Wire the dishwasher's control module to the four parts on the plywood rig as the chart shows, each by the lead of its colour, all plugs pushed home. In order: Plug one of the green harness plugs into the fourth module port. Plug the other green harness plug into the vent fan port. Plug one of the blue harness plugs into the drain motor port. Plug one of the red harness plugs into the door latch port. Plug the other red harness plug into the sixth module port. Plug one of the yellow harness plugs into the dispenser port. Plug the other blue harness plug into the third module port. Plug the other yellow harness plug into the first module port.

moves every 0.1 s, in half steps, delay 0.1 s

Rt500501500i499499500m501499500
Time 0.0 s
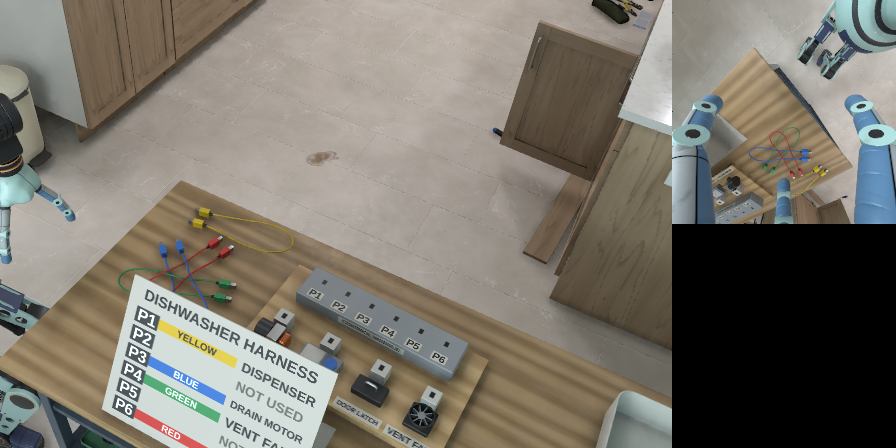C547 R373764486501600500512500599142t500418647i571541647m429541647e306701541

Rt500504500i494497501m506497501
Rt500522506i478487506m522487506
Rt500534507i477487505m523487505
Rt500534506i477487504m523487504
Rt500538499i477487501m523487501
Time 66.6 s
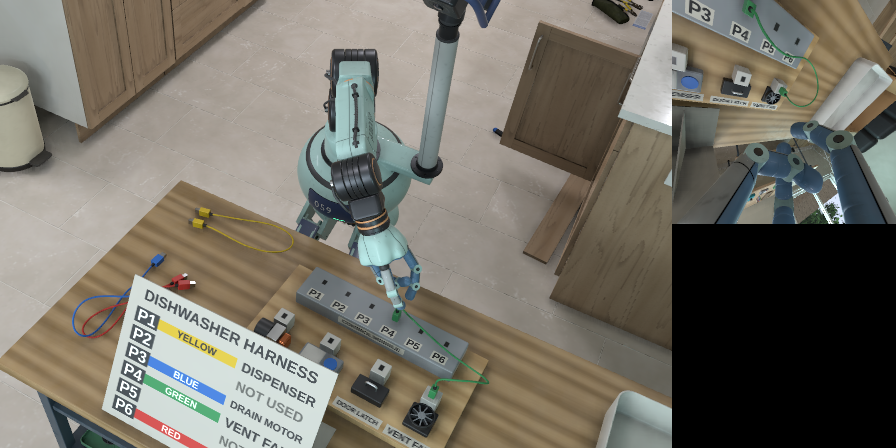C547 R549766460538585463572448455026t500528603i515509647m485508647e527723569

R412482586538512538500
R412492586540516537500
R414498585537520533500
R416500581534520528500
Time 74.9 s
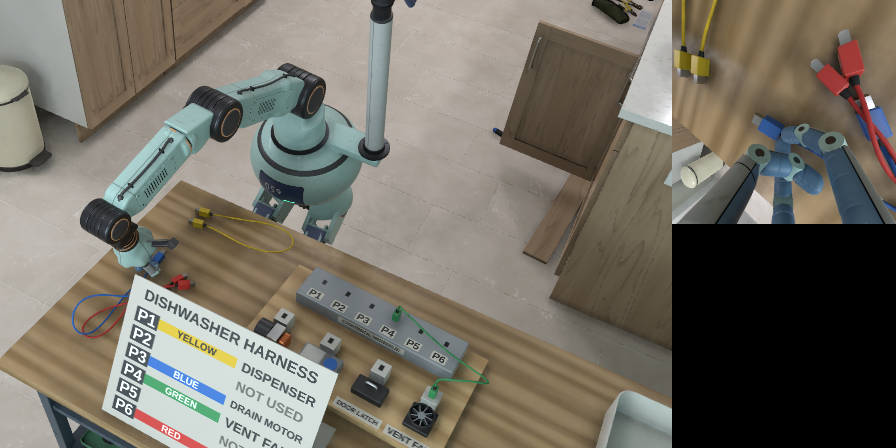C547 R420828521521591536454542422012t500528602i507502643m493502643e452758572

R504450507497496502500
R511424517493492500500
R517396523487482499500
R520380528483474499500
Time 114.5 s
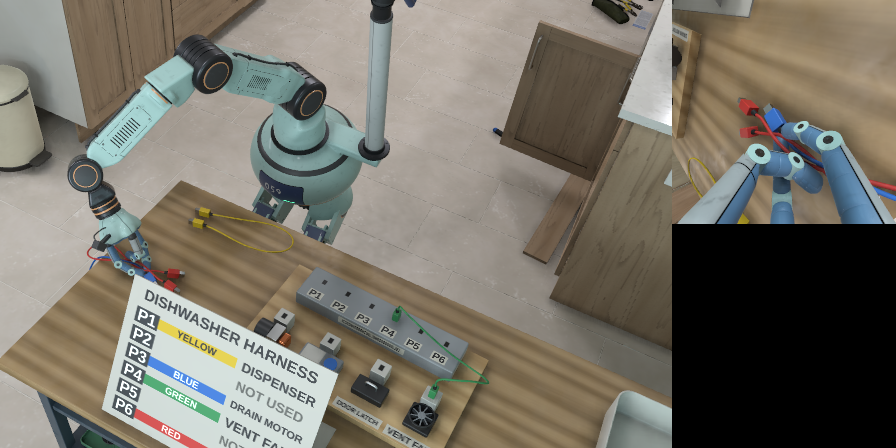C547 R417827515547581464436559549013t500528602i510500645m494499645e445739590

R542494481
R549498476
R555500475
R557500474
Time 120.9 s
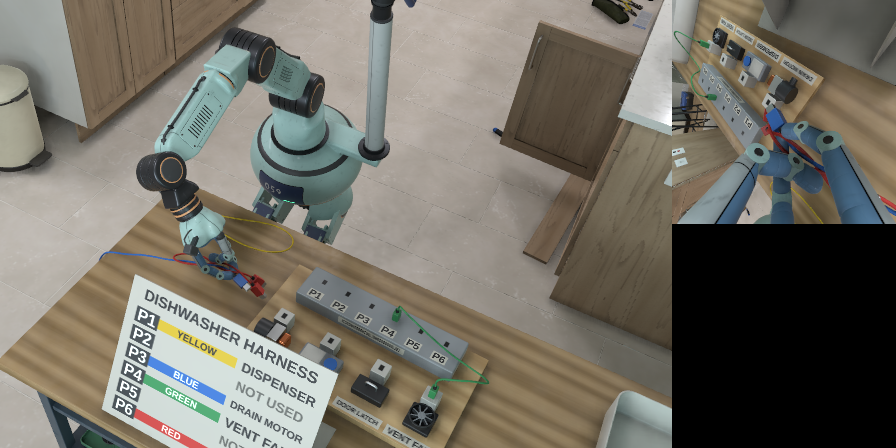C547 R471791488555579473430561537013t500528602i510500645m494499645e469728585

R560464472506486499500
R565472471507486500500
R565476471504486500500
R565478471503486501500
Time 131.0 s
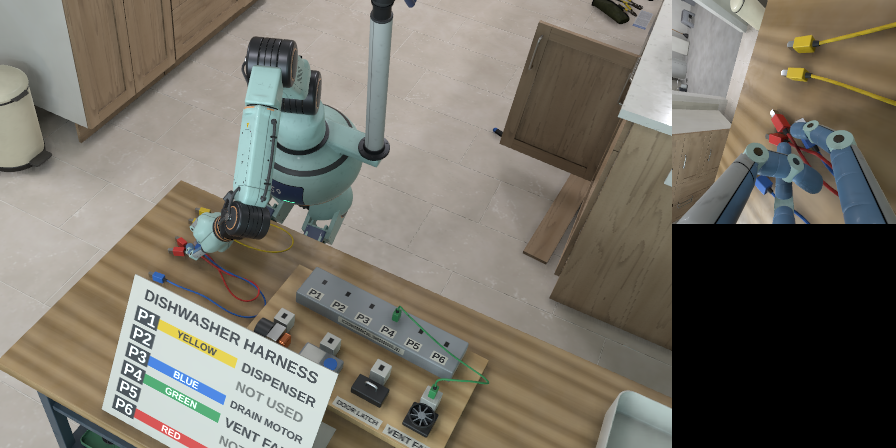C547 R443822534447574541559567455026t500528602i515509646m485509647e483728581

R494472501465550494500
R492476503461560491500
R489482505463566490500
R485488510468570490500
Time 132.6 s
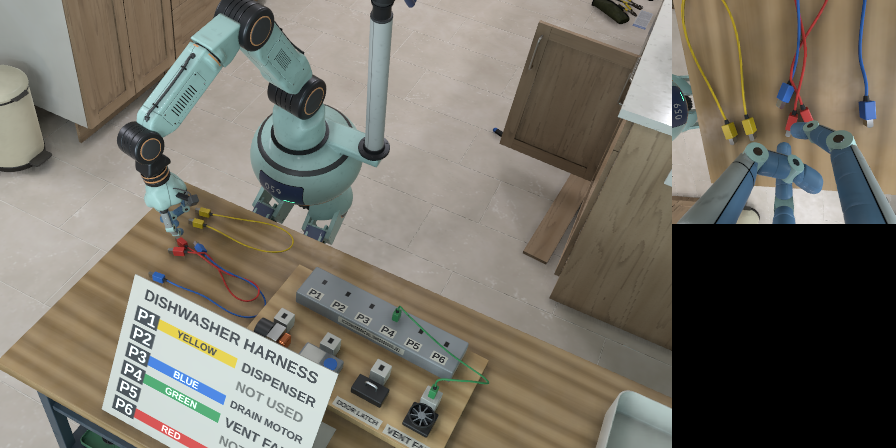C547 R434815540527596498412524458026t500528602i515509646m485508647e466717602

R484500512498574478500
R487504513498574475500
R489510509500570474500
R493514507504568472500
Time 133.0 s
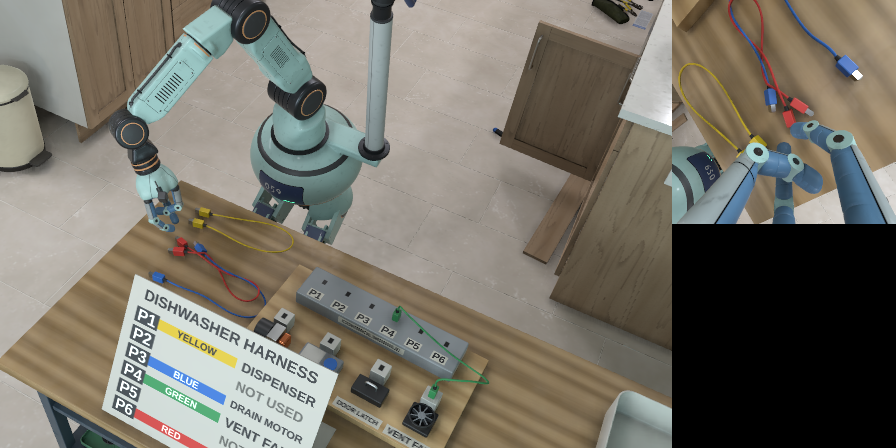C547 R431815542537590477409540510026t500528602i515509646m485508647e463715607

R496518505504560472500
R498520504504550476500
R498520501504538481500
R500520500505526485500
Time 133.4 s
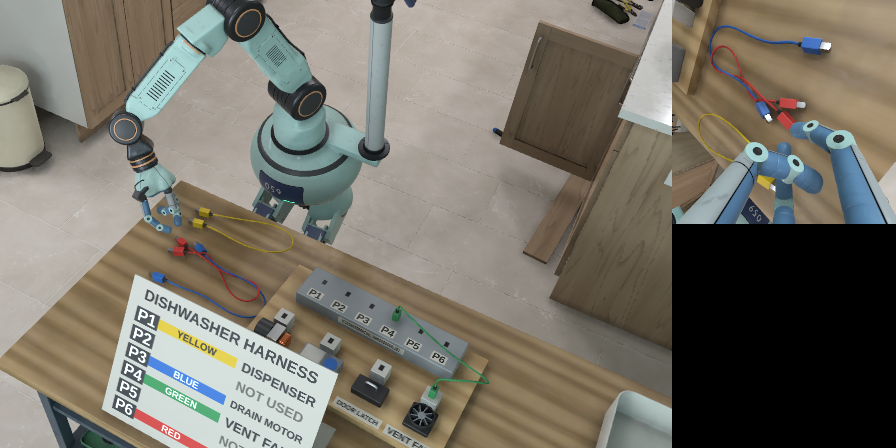C547 R430819542540583462432555548026t500528602i515509646m485508647e461716608

R500512500502512492500
hold
hold
Ri505503500m495503500
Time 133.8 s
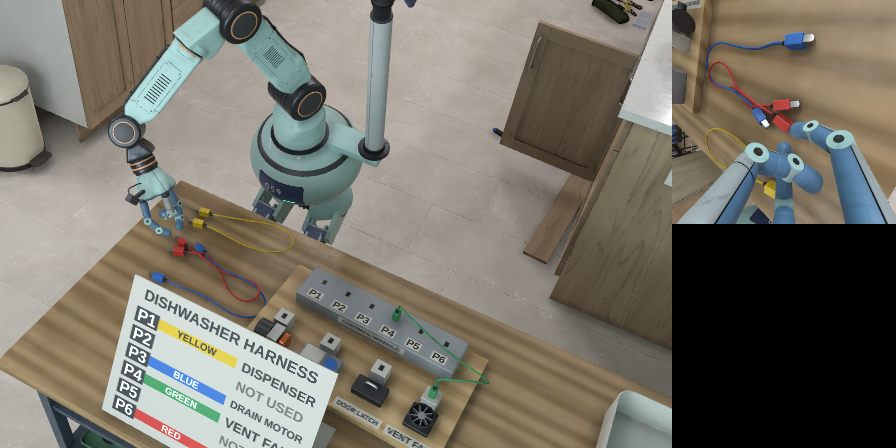C547 R430821542542581458443559557026t500528602i515509646m485508647e459717608

hold
hold
hold
hold
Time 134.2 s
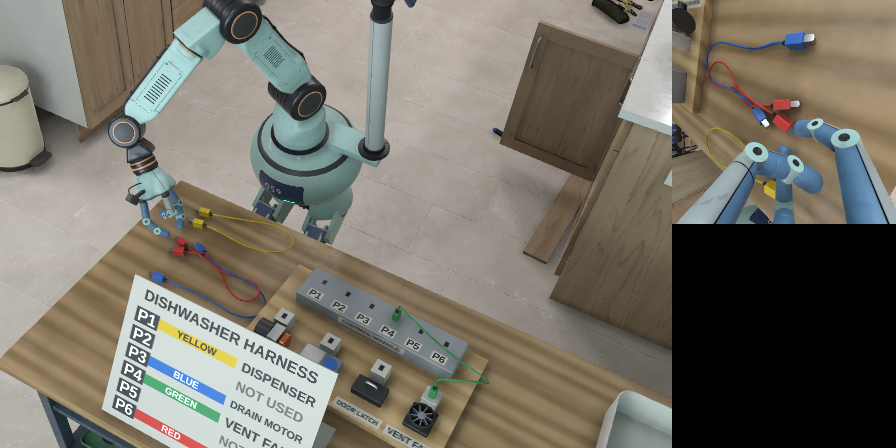C547 R430821542542581458443559557032t500528602i519511646m481511647e459717608

hold
hold
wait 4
R507502496
R516504492502498499500
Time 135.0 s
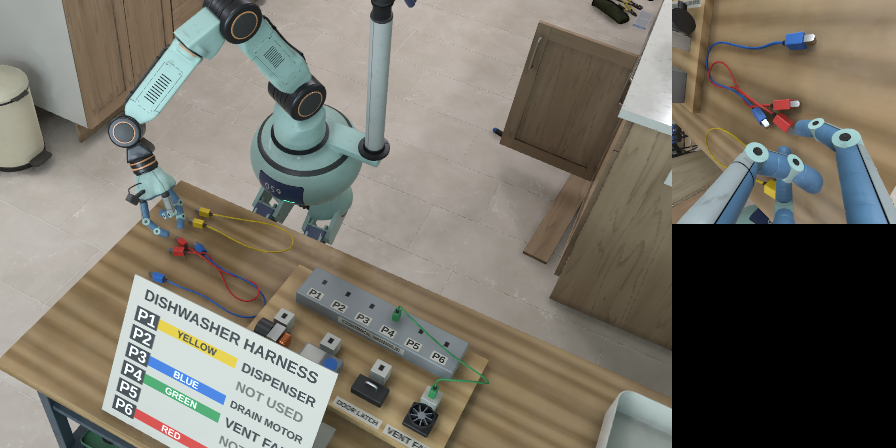C547 R430821542542581458443559557033t500528602i520511646m480511647e459717608

R521506489
R519508488500498500500
R511514491
R507520493
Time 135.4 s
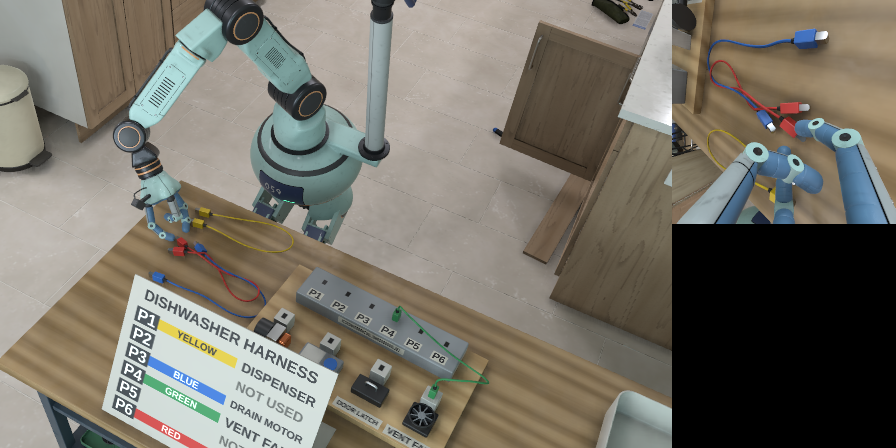C547 R434822540542581460442559557033t500528602i520511646m480511647e460717607

R505520497
R502518499
R500514500
R500510500
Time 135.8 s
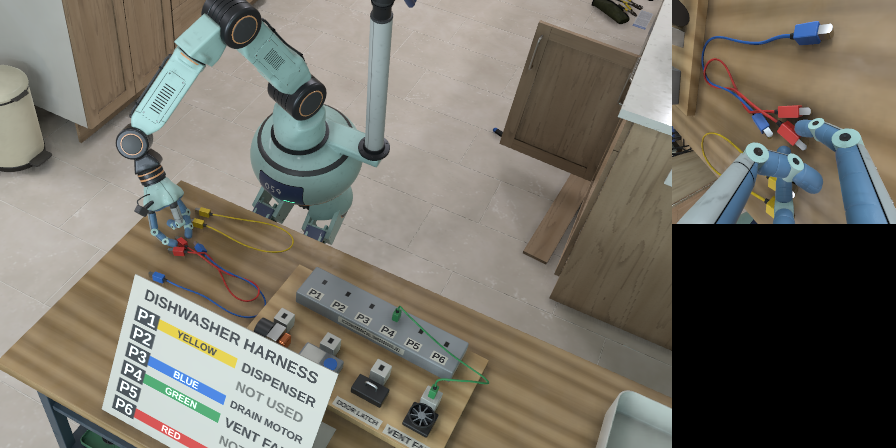C547 R435827539543581459442559556033t500528602i520511646m480511647e459718605

hold
hold
Ri500501501m500501500
Ri500502501m500502499
Ri490496501m509496500
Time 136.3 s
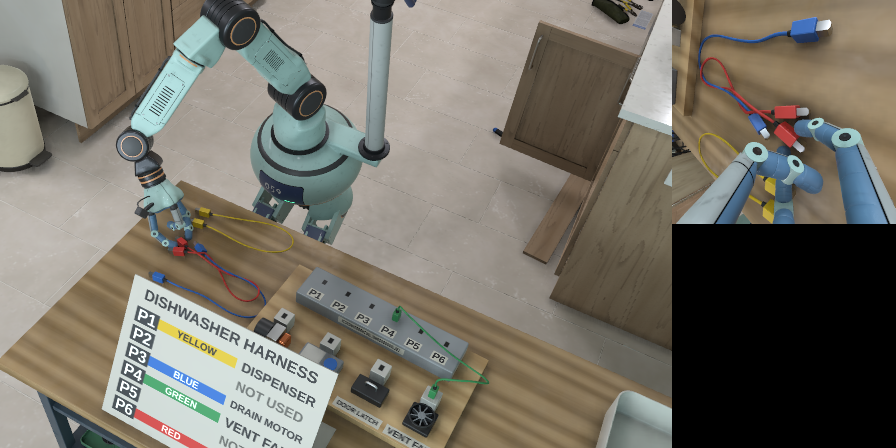C547 R435828539542581459442559556033t500528602i520511646m480511647e458719605

Ri499500500m517490492
Ri485492495m517490492
Ri481489488m518489489
Ri480491488m518491487
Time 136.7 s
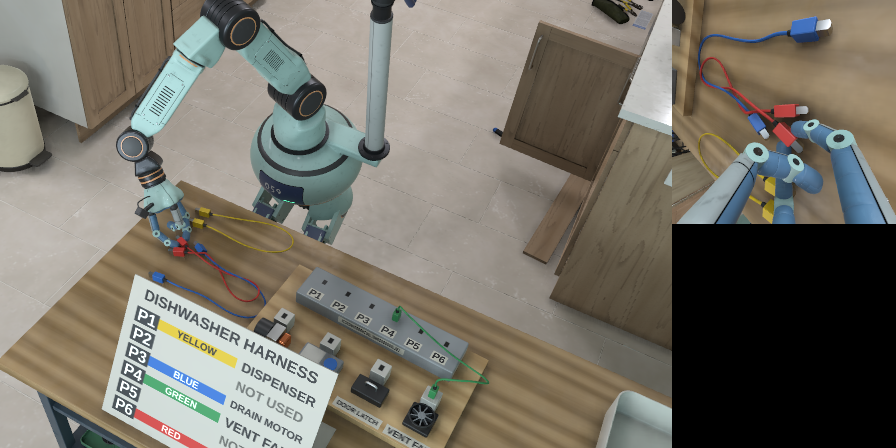C547 R435828539542581459442559556022t500528602i517508647m491504643e458719605

Rm520494486
Ri483498491m520498487
Ri483499492m520499488
Rt500500499
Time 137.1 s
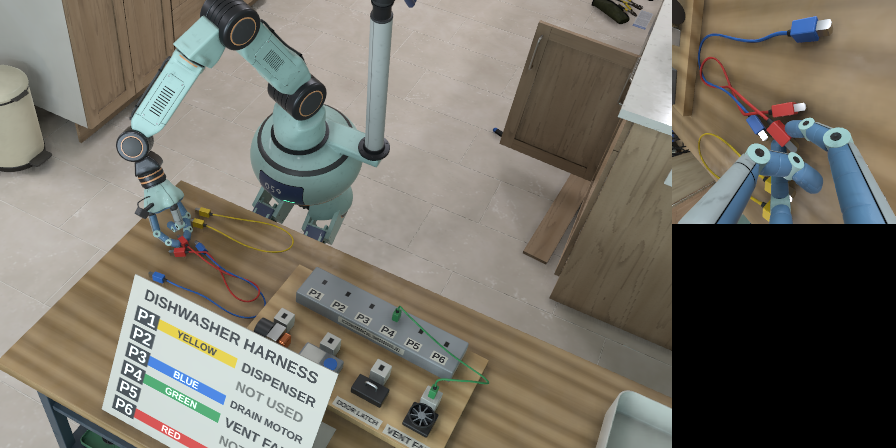C547 R435828539542581459442559556019t500528602i515502644m490499641e458719605

Rm519499489
hold
hold
R501478497498500504500
R499458491494498506500
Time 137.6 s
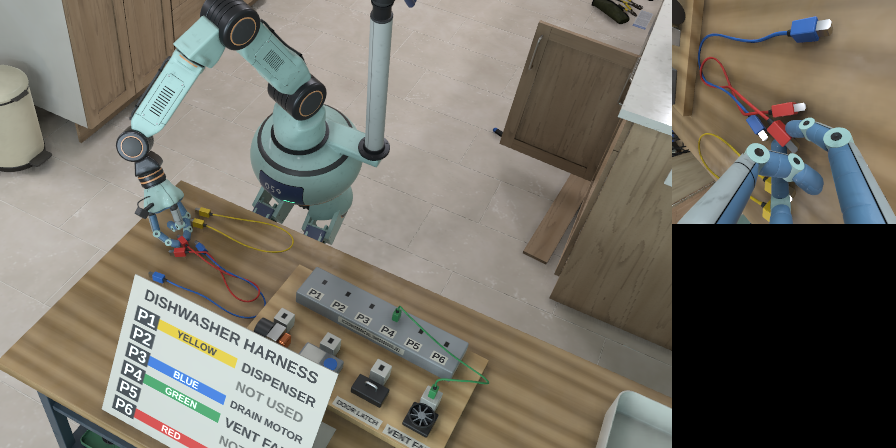C547 R435828539542581459442559556019t500528601i515502644m491499641e458719605

R497456481494492506500
R491466468495488503500
R485478457497486499500
R482490452501484497500
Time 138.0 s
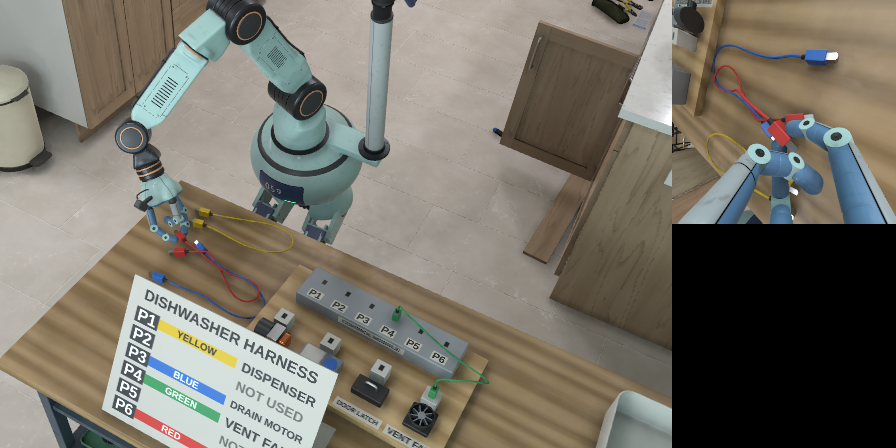C547 R434819535541581458437558551019t500528601i515502644m491499641e461717606

R482498450502482499500
R481504451502482499500
R481514455503484498500
R484522460503488498500
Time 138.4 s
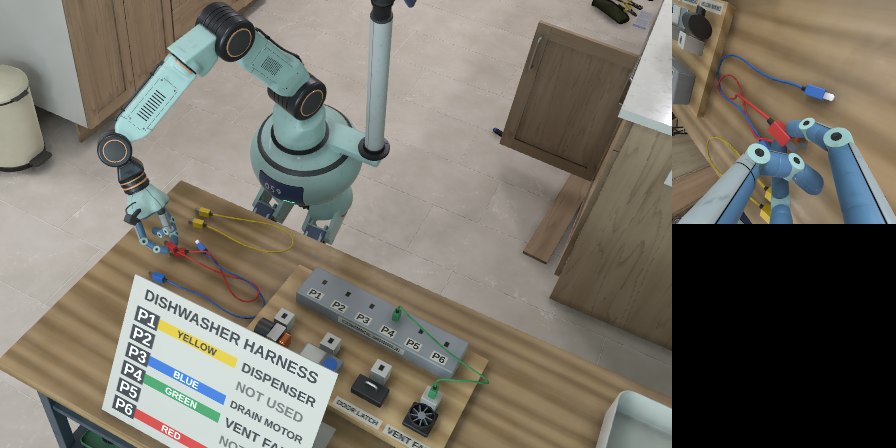C547 R430818525547581465431558543019t500528601i515502644m491499641e455724598

R490528476503494498500
R494530490502498496500
R498518497
hold
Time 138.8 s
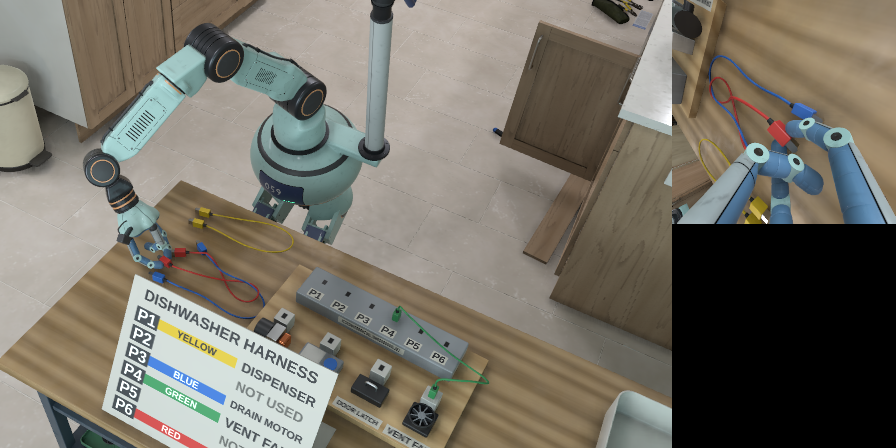C547 R428824519551581471430559541019t500528601i515502644m491499641e450733592

R500500500
hold
hold
Ri502503499m499503499
Ri509505499m491505499
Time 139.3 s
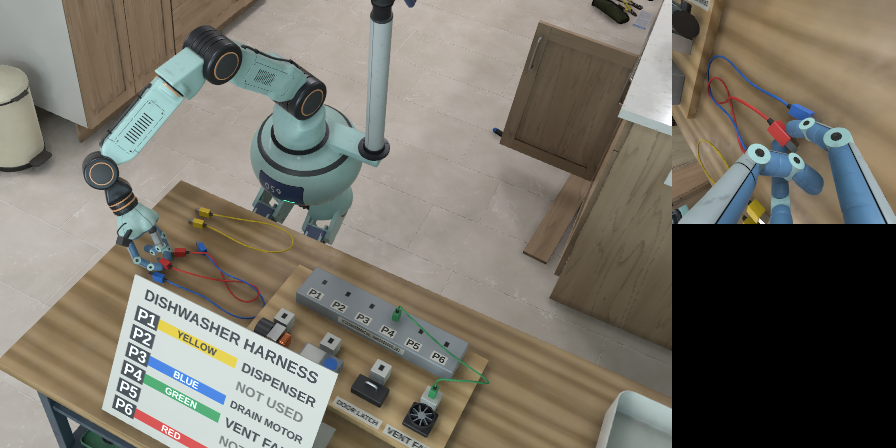C547 R427824519551581471430559541019t500528601i515502644m491499641e450733592

Rt500500501i509505498
Ri509505497m490504498
Ri504505501m490508503
Ri499504503m495507505
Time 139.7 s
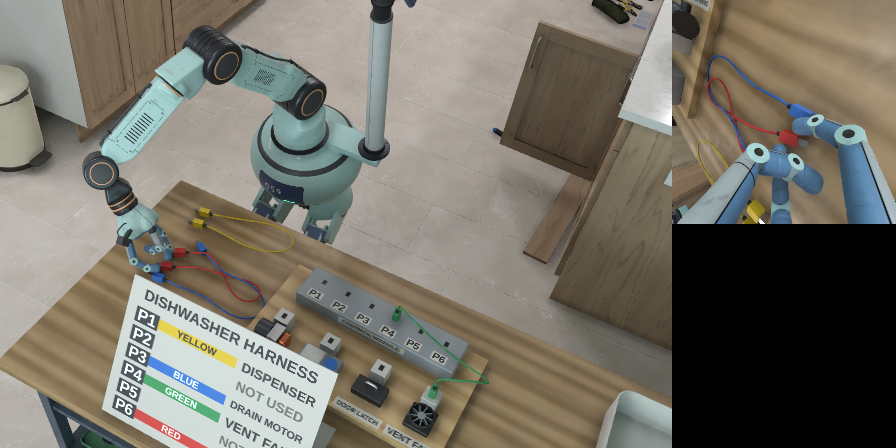C547 R427824519551581471430559541031t500528602i523507642m483503640e450733592

Ri495502504m501505505
Ri488501502m502502503
Ri487501502m502501502
Ri491501502
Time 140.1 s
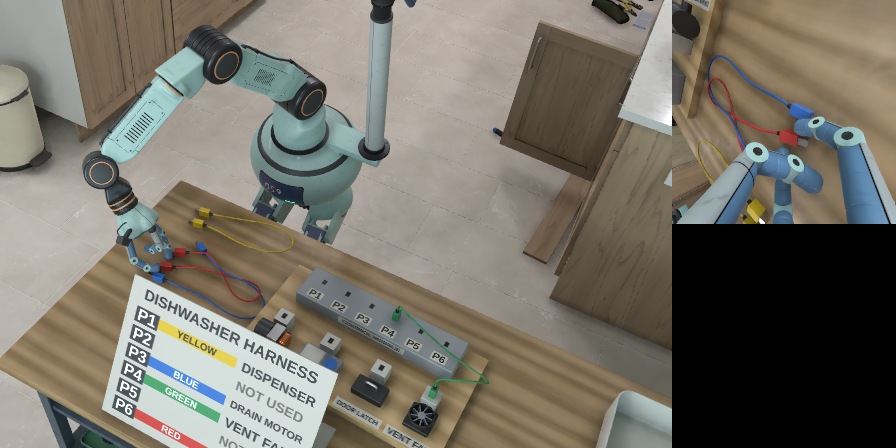C547 R427824519551581471430559541033t500528602i519510645m479510645e450733592

Ri502500501
Ri507500500
hold
R501494502499498503500i505501500
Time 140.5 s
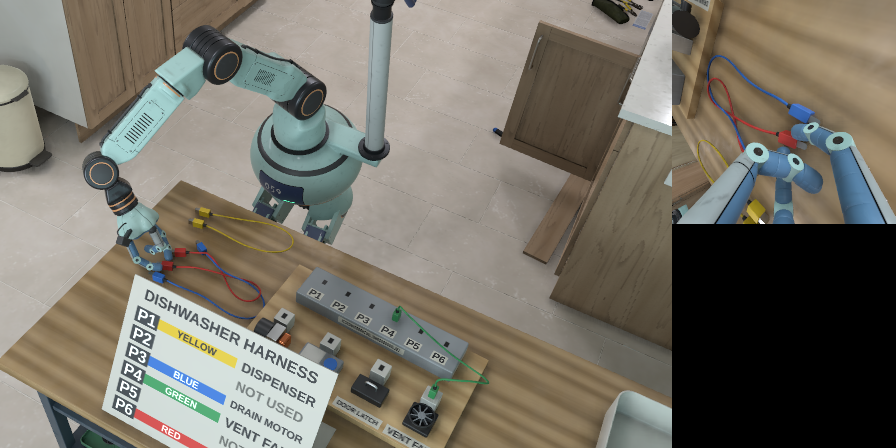C547 R427824519551581471430559541030t500528602i515511647m479511646e450733592

R504466502497498507500
R504438502491492513500
R508442505490470525500
R513468506492448536500
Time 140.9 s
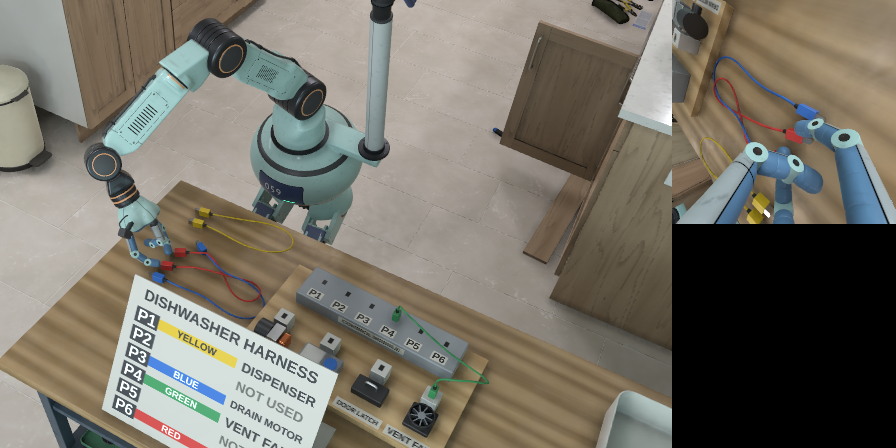C547 R428817519548582469426557537033t500528602i519511647m479511646e453729594

R518486505494436539500
R519494507496434538500
R518498510499432536500m501500501
R517498508501430535500
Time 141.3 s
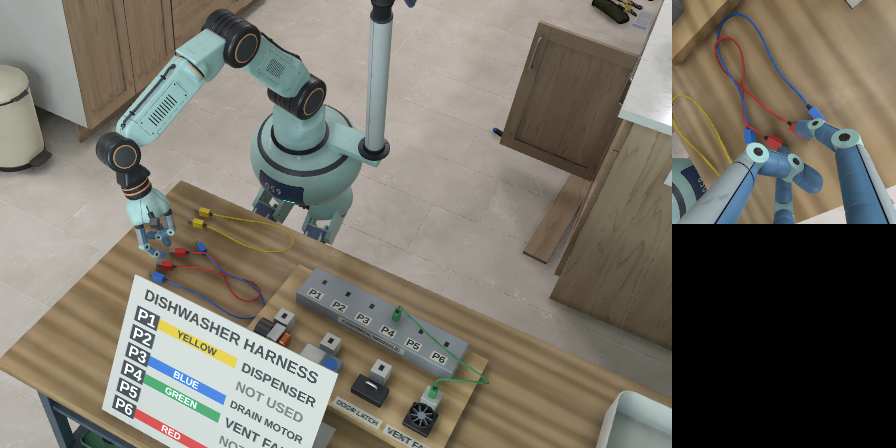C547 R431813521534593483406534496033t500528602i520512647m480511646e460724595

R516500507503430531500
R516498507505430530500
R516500507506428529500
R517500508508428528500
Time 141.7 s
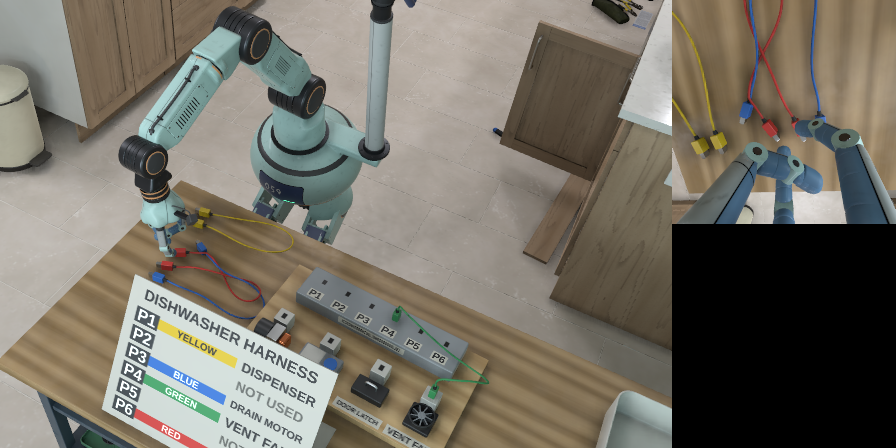C547 R434813523515599497416511448033t500528602i520512647m480511647e467721595

R514500508510426527500
R514500508512428523500
R516500507516430521500
R516500507517428523500
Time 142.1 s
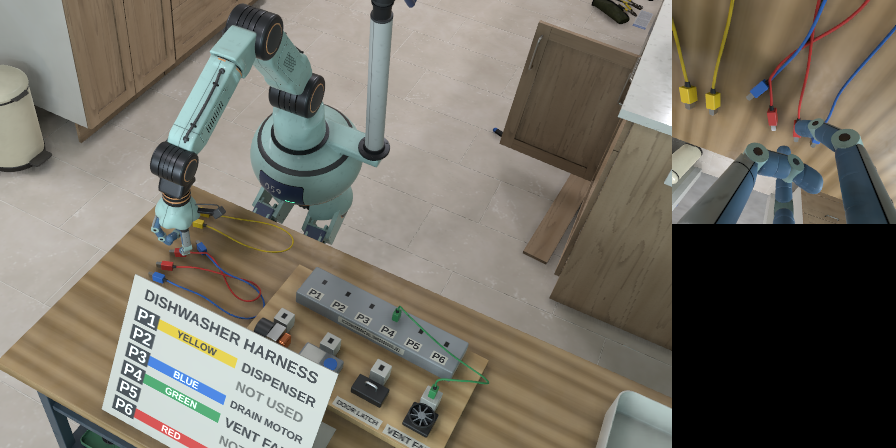C547 R437813525494600507454503411033t500528602i520512647m480511647e473719595

R514500508518428522500
R515502509522428519500
R515502509523428518500
R514502508523430518500
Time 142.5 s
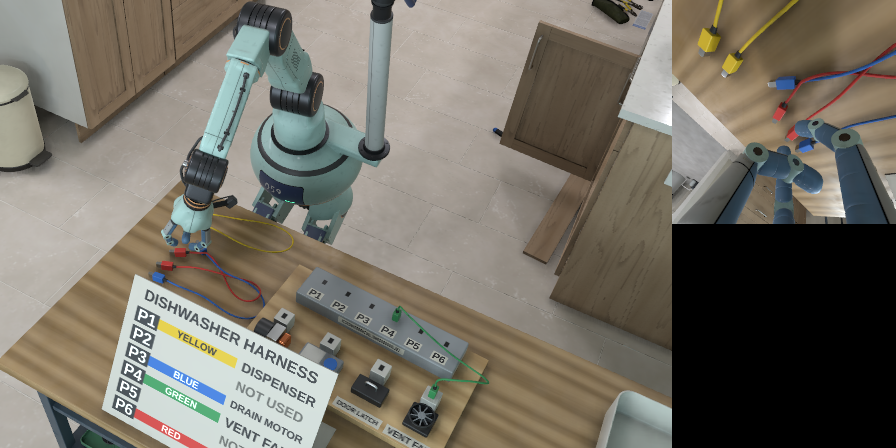C547 R439813527473596511506513401033t500528602i520512647m480511647e478717596

R514504508526430519500
R515506509528430518500
R515508509530430517500
R514510510532432518500
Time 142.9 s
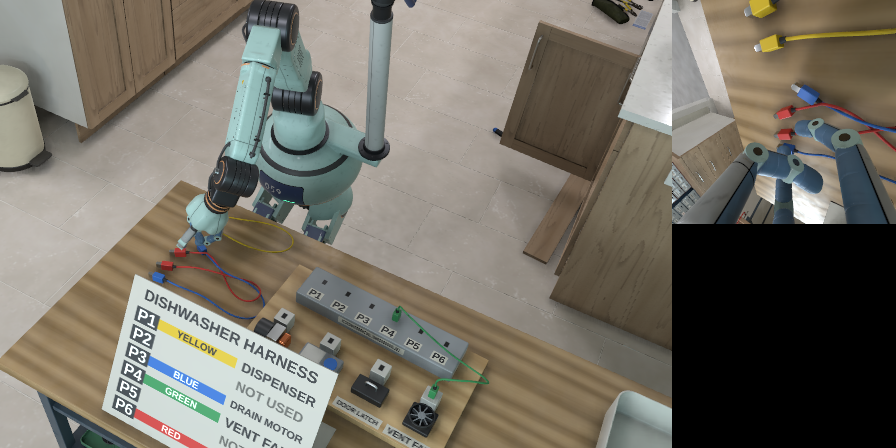C547 R442814529454588509551535422033t500528602i520512647m480511647e483715597

R511512507535434518500
R509516504535436518500
R507518503533446515500
R505518504529454512500
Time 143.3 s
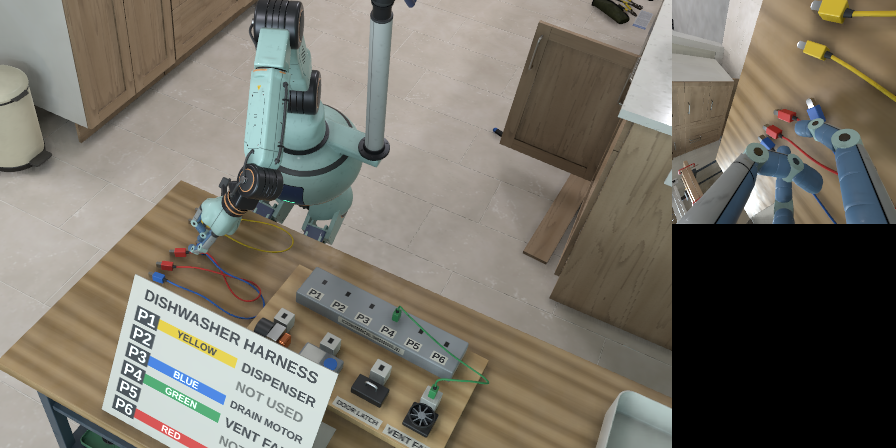C547 R444817530439579503574558467033t500528602i520512647m480511647e486714597

R502520503522464509500
R501520502516476507500
R500512500508488502500
hold
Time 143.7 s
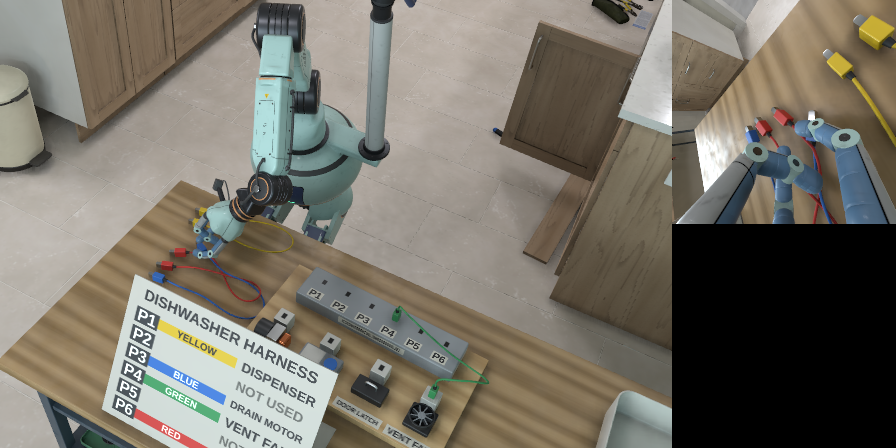C547 R444821531433574499574567499033t500528602i520512647m480511647e487716595

R500500500500500500500
hold
Ri495497500m505498500
hold
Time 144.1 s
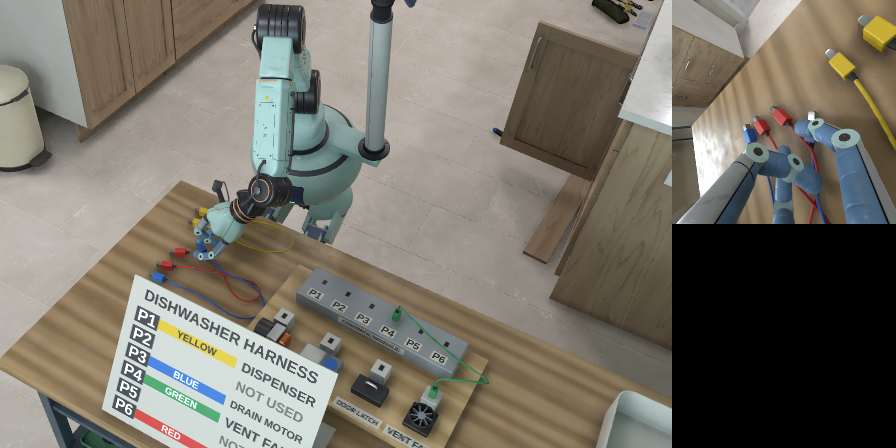C547 R444821531433574499574567501033t500528602i520512647m480511647e487716595

hold
hold
hold
hold
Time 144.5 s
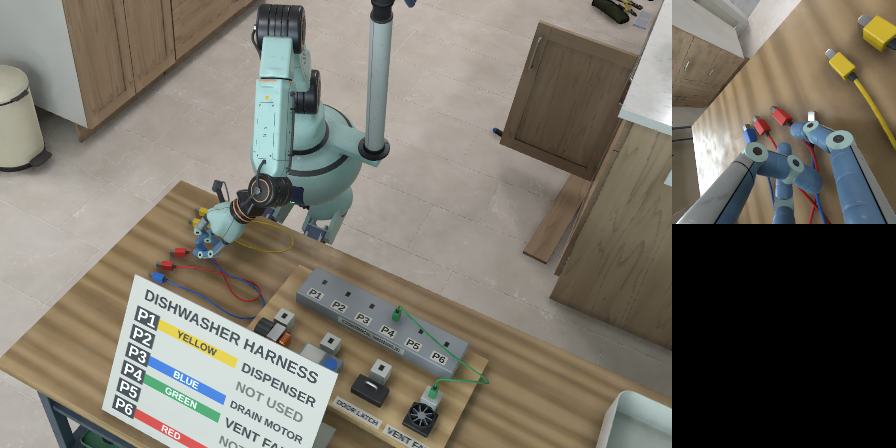C547 R444821531433574499574567501026t500528602i515509647m485509647e487716595

hold
hold
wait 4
Ri505503500m495503500
hold
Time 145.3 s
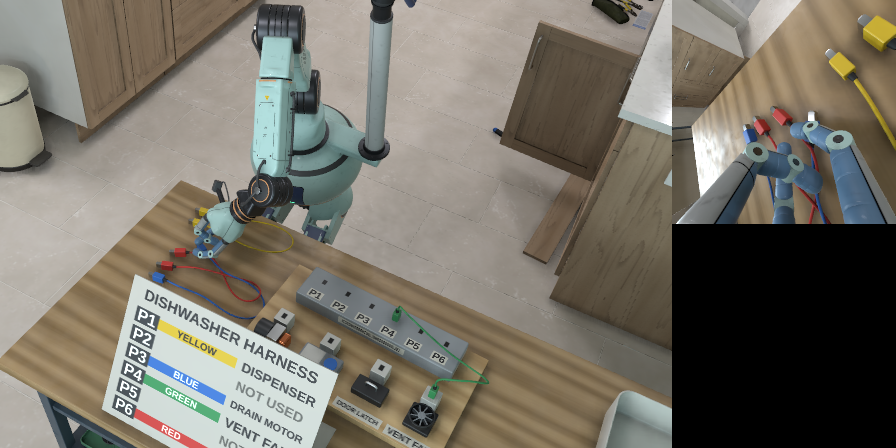C547 R444821531433574499574567501026t500528602i515509647m485509647e487716595

hold
Rm498501500
hold
hold
hold
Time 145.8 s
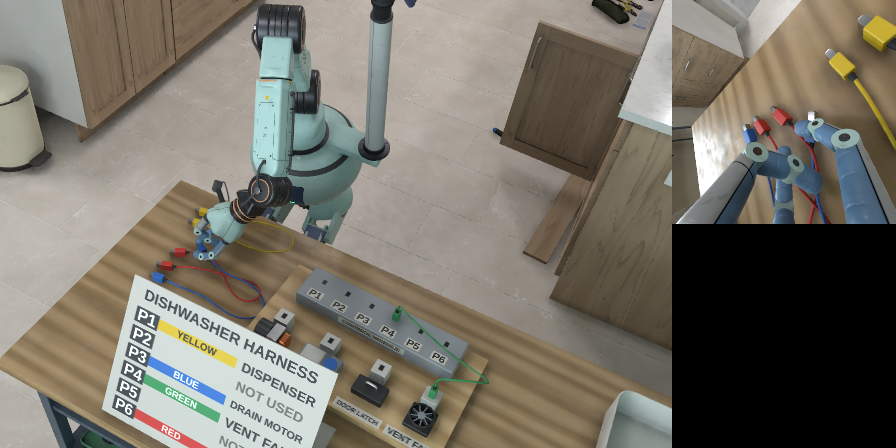C547 R444821531433574499574567501033t500528602i520512647m481512647e487716595

hold
hold
R486500500500500493500
R472500501500498486500
R466500502500498481500
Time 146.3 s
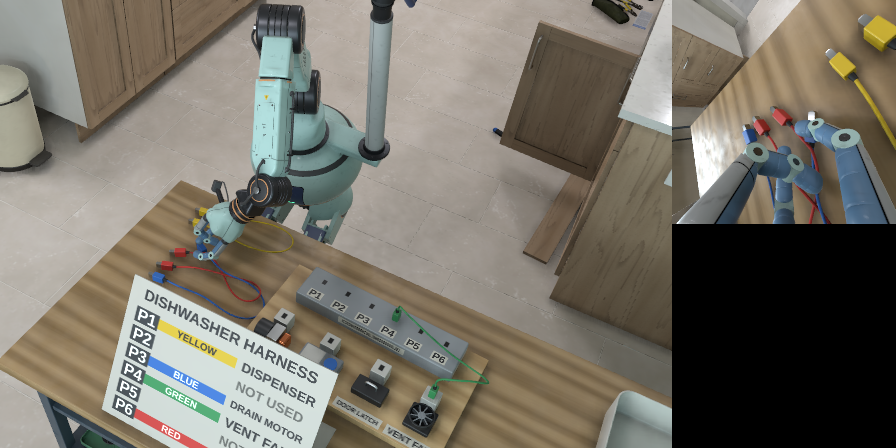C547 R444821531434576499575566501033t500528602i520512647m481512647e486716595

R468500501500498481500
R467500500500498481500
R469502500500498481500
R478512499500498488500
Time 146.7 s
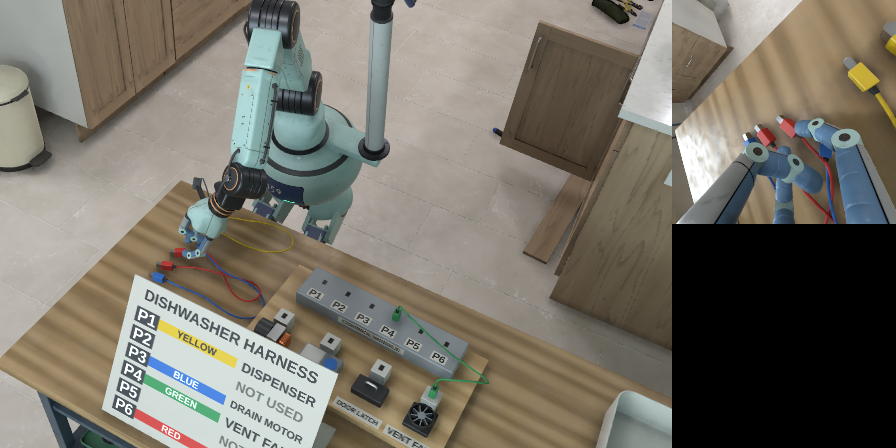C547 R437822531446584498584554503033t500528602i520512647m481512647e482714598

R488524500
R496526500
R500518500
R500512500
